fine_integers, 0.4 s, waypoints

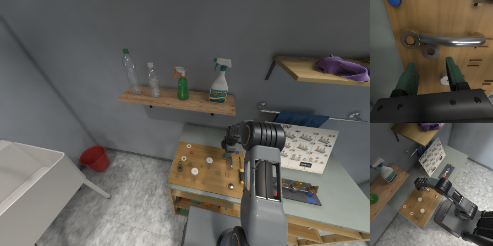R 566 10 91, -1 0 -100, -98 -19 1, 51. Base. Camera 22 185 808, 72 16 -68, 21 -98 0
56646,1027,9138,24224,-19901,-67,5129,0,0,0

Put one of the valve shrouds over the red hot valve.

56673,1165,2980,23651,-20671,-3,5129,2,-1,-1
